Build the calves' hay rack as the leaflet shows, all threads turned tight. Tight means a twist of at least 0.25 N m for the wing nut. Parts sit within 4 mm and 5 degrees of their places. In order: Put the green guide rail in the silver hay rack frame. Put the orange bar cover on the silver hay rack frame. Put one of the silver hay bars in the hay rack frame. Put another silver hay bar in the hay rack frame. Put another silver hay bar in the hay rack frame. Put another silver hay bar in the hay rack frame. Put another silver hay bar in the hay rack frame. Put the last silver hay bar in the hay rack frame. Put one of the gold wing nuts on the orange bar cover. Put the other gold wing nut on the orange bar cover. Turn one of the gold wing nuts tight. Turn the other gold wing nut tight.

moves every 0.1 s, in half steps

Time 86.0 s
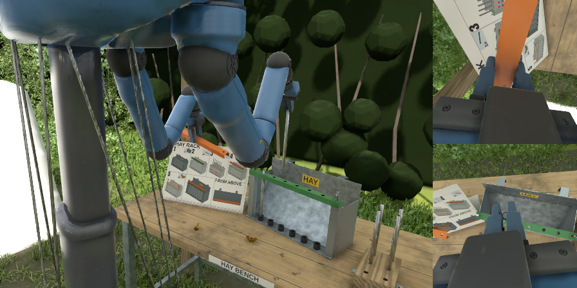C515 R571547557532573561588500453011e528564474 L482596620511596526426525438030e451583542

R467548545500488500500
R487548518
R500538500
R502518497
R500506496
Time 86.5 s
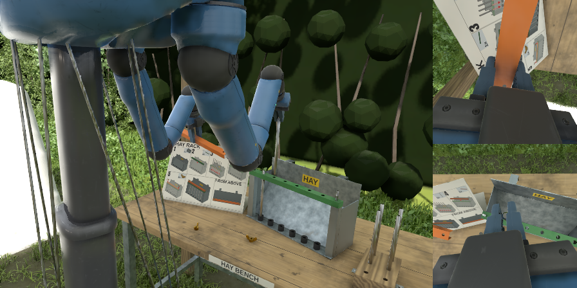C515 R566558563529573562591500458011e524568472 L482596620511596526426525438030e451583542

hold
R498498499
hold
hold
R500508500
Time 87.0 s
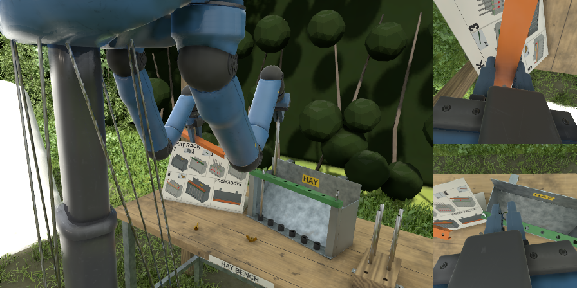C515 R566558564529573562591500458011e524568472 L482596620511596526426525438030e451583542

R499516502
R499524502
R498532499
R499550497503498499500
R500566496
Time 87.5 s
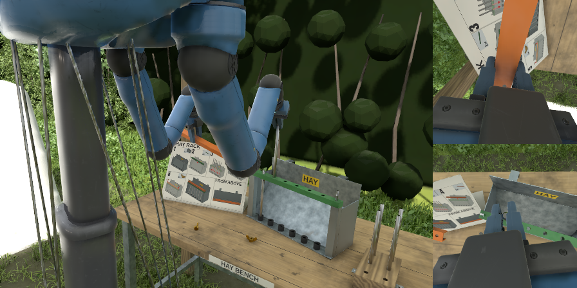C515 R566567564529572563591500458011e522572468 L482596620511596526426525438030e451583542

R501578494502500501500
R500582496
R499584497
R499582497
R499582497
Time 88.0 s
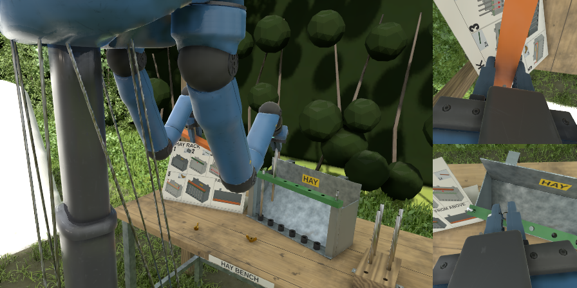C515 R566590563529572564591501459011e519579459 L482596620511596526426525438030e451583542

R499582497
R499574497
R499564497
R499550497
R498538499
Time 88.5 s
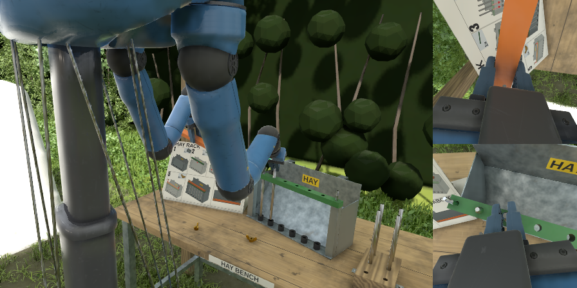C515 R566609563528572564591501459011e517582455 L482596620511596526426525438030e451583542

R498530499
R499524497500500500519
R499514497
hold
R498500499
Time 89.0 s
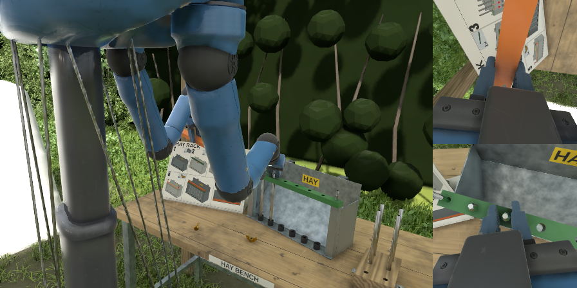C515 R566615563529572564591501459029e516583454 L482596620511596526426525438030e451583542

hold
hold
hold
hold
R501482498
R503462495
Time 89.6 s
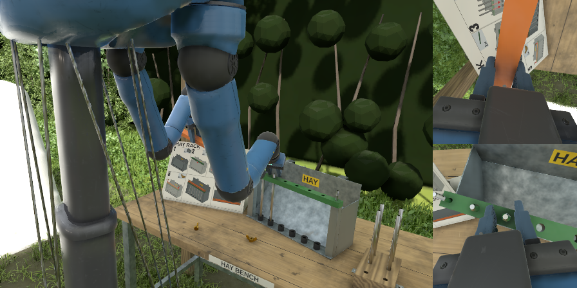C515 R566612563529572564591501459030e516583454 L482596620511596526426525438030e451583542

R514444481500504500500
R532438461500510500500
R557458432500516500500
R576484409500522500500
R585496398500524500500
